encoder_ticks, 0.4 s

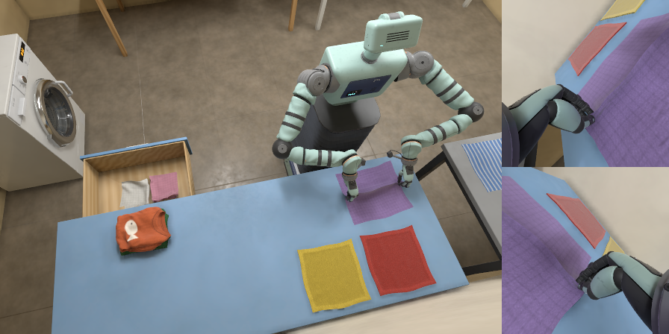R joints 50 46 -57 115 54 -98 102, 489 -128 839, 2 0 -100, 100 1 2, 0, tips 11 39 102, 19 42 104, 3 46 105. L joints 68 53 -79 119 56 -90 118, 475 129 839, 1 0 -100, -100 -1 -1, 0, tips 13 -36 103, 17 -48 105, 3 -48 103. Torso joints 237. Base. Camera 857 -675 2147, -42 9 -90, 21 98 0
2622,2571,1402,3359,2666,933,3210,0,11,39,102,19,42,104,3,46,105,2823,2654,1144,3398,2687,1027,3387,0,13,-36,103,17,-48,105,3,-48,103,237,0,0,2048

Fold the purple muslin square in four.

2664,2597,1443,3414,2776,845,3246,0,17,62,88,16,27,95,4,36,99,2876,2689,1179,3444,2788,979,3389,0,14,-48,98,17,-39,101,4,-46,102,237,0,0,2048
